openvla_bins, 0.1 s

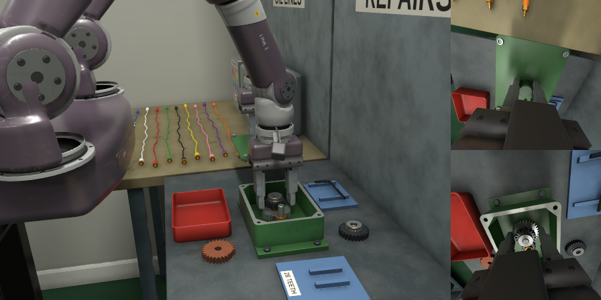R 99 96 837, 5 94 34, 99 -10 12, 51. L 85 -26 1017, 5 94 34, 99 -10 12, 27. Base. Camera 428, -6 -94 -34

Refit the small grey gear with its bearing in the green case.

128 126 127 128 128 128 137 128 128 128 128 128 128 47 128 128 128
